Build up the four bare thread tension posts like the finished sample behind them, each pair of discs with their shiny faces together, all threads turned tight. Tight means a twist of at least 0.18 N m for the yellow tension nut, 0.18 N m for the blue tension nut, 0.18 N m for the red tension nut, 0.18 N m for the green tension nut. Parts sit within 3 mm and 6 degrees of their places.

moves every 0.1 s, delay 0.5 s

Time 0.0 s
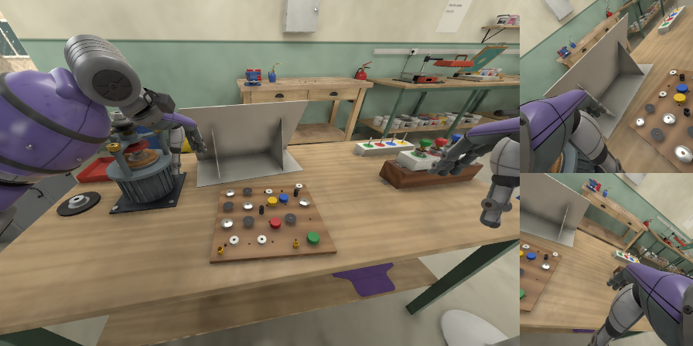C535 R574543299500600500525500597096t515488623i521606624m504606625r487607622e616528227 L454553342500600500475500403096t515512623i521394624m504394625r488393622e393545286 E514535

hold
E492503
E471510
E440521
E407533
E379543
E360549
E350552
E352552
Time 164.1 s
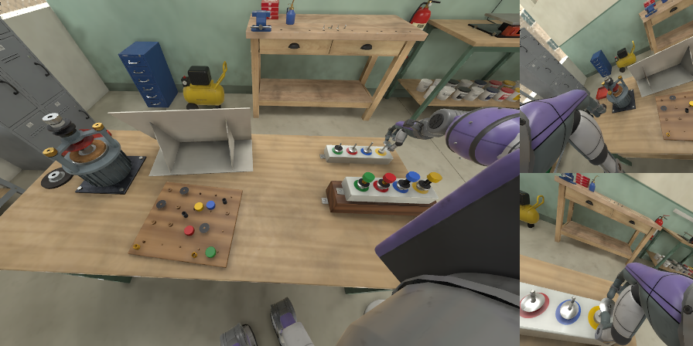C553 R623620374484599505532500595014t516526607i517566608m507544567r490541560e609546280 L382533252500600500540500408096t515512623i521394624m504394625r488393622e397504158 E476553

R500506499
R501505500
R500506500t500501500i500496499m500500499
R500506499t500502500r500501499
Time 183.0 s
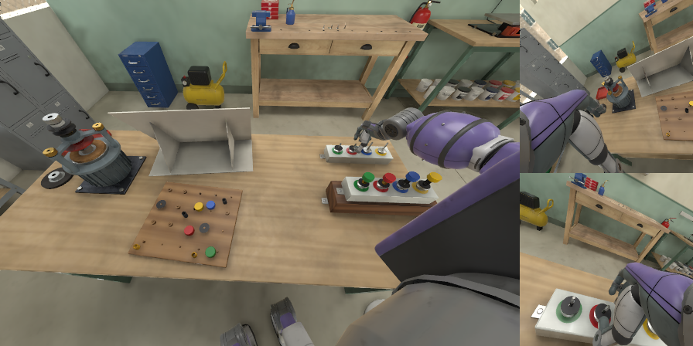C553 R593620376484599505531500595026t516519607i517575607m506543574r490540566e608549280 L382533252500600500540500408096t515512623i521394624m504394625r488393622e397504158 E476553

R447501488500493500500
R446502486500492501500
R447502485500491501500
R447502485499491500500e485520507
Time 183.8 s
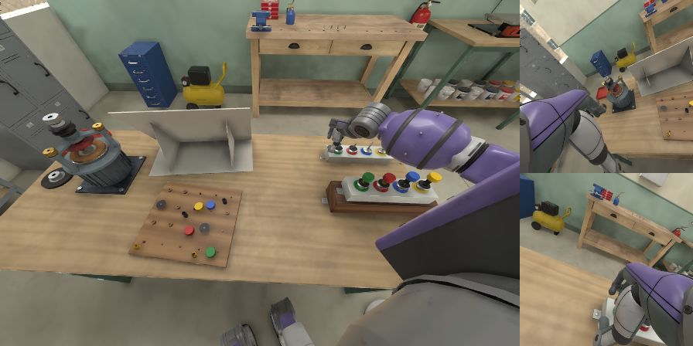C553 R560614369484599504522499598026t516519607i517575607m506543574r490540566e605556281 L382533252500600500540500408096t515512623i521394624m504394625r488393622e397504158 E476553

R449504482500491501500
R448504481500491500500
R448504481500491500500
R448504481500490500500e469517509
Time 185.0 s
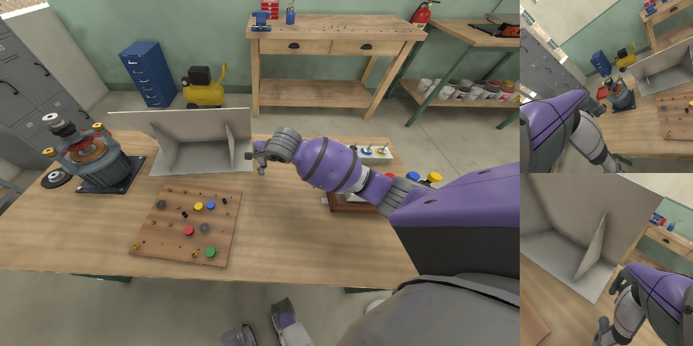C553 R492618346484599497481500598026t516519607i517575607m506543574r490540566e572582291 L382533252500600500540500408096t515512623i521394624m504394625r488393622e397504158 E476553

R448503481500491501500e460501502
R449504481500491501500
R448504481500491500500
R448503481500493500500
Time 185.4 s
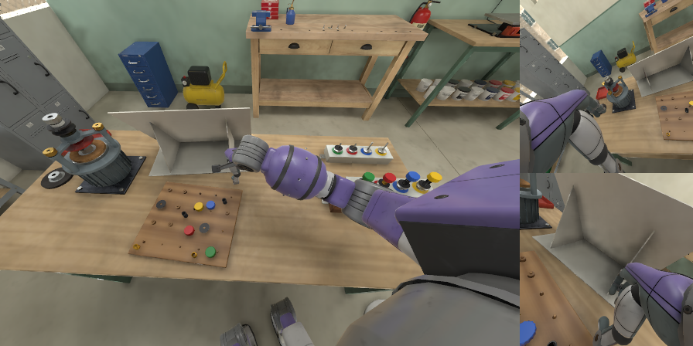C553 R470620339485599495468500595026t516519607i517575607m506543574r490540566e556587293 L382533252500600500540500408096t515512623i521394624m504394625r488393622e397504158 E476553

R449504481500494500500
R449504481500496501500
R452506482500498501500e459488495
R457510484e464483500
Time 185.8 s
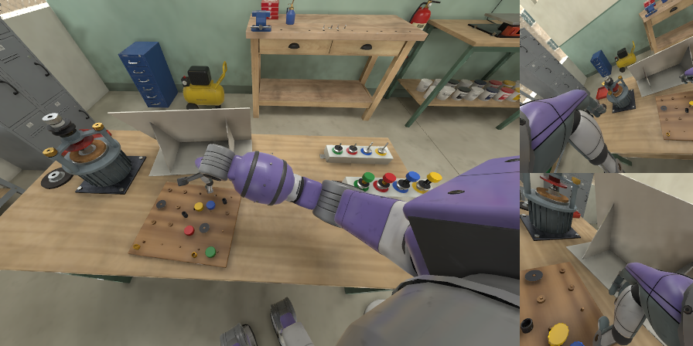C553 R448622331485599493456500590026t516519607i517575607m506543574r490540566e539588294 L382533252500600500540500408096t515512623i521394624m504394625r488393622e397504158 E476553

R469513489e474484502
R483514494e485488503
R494510498e495494503
R499504500e500498502
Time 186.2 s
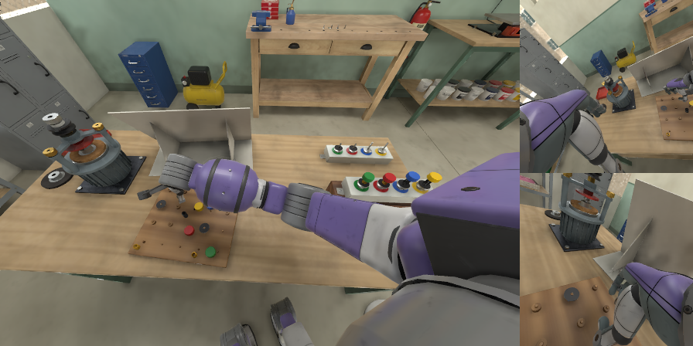C553 R426624323486599491448500585026t516519607i517575607m506543574r490540566e519586291 L382533252500600500540500408096t515512623i521394624m504394625r488393622e397504158 E476553

hold
R500500500500499500500
hold
hold
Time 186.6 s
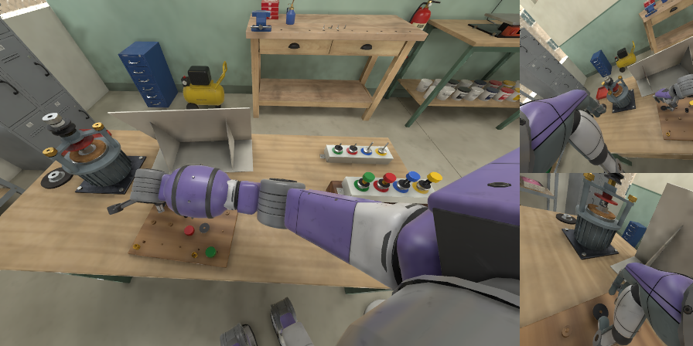C553 R412629318486599491447500585026t516519607i517575607m506543574r490540566e507579291 L382533252500600500540500408096t515512623i521394624m504394625r488393622e397504158 E476553

R500503500
R500506500e500498503
R500511500e500495505
R501513501e499495505
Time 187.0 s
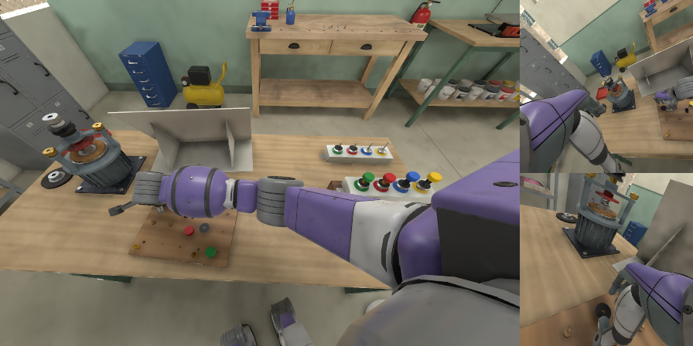C553 R411630318486599491447500585026t516519607i517575607m506543574r490540566e507579292 L382533252500600500540500408096t515512623i521394624m504394625r488393622e397504158 E476553

R501512501e499496503
R501509501e499497502
Re499498501
hold
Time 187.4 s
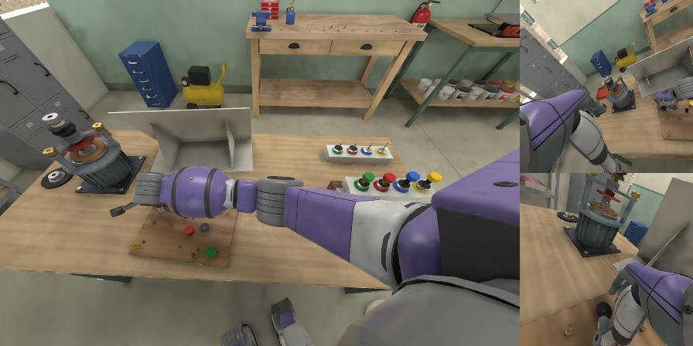C553 R411631318486599491447500585026t516519607i517575607m506543574r490540566e507578292 L382533252500600500540500408096t515512623i521394624m504394625r488393622e397504158 E476553

hold
Rt500505500i500495500
hold
Rt501504500i501495501
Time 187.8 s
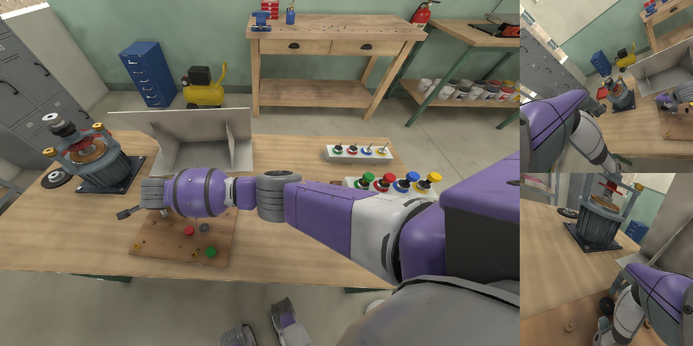C553 R412636318486599491447500585026t516519607i517575607m506543574r490540566e506576294 L382533252500600500540500408096t515512623i521394624m504394625r488393622e397504158 E476553

Ri501495501
Ri501495500
Rt500502500i500495500
Rt500503500i500500499
Rt501504500
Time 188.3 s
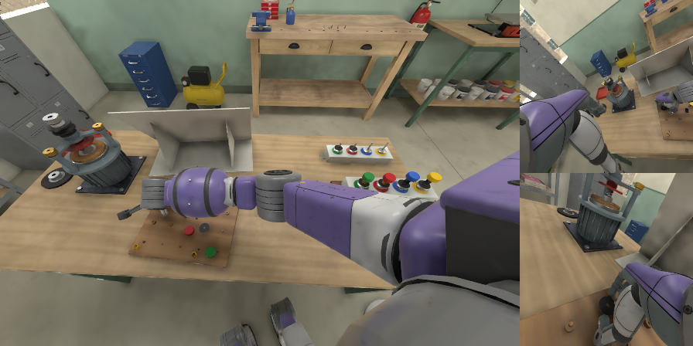C553 R412636318486599491447500585021t516522607i517572607m506543574r490540566e506576294 L382533252500600500540500408096t515512623i521394624m504394625r488393622e397504158 E476553

Rt500503500
Rt500501499i500496499m500500499
Rt500501499i501494499m500500497r500500497
R500501500
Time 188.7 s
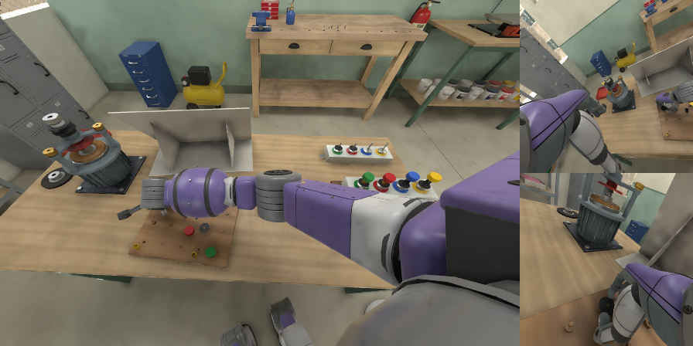C553 R412636318486599491447500585016t517524607i517567608m506543574r490540566e506576294 L382533252500600500540500408096t515512623i521394624m504394625r488393622e397504158 E476553

R500500499t500503499m500500497r500500497
R500497499m500500497r500500497e500497504
R500494499m500500497e500494507
R500491499m500500497r500500497e501493508
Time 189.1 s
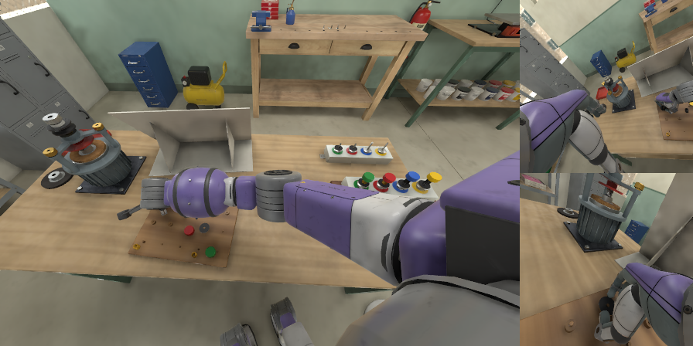C553 R412636318486599491447500585014t517527607i517568607m506543574r490540566e506576294 L382533252500600500540500408096t515512623i521394624m504394625r488393622e397504158 E476553

R500489499t500502499m500500497e501493508
R500490500t500501499i500496498m500501498r500501499e500492507
R499491501e500492507
R500494501m500500501e500493506
